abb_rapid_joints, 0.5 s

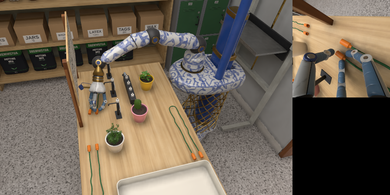R joints -4 65 5 49 37 53 97, 742 215 22, 22 58 -79, -27 -74 -62, 31, tips 0 -29 147, 17 12 148, -17 11 148. Torso joints 494. Base. Camera 752 1067 953, -23 -66 -71, -96 29 5
MoveAbsJ [-4.3,64.7,5.2,49.0,36.6,53.5,97.4], vmax, fine, tool0;
g_MoveTo 30.8;
Set_thumb [0.0,-28.5,146.7];
Set_index [17.4,11.8,147.8];
Set_middle [-17.2,11.5,147.8];
Set_torso [493.7];
Set_base [0.0,0.0,0.0];

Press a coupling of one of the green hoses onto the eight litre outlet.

MoveAbsJ [-4.3,65.2,5.2,48.9,36.5,53.4,97.3], vmax, fine, tool0;
g_MoveTo 0.0;
Set_thumb [0.0,-20.5,146.7];
Set_index [4.0,3.2,142.8];
Set_middle [-3.9,3.2,143.0];
Set_base [0.0,-0.2,0.0];
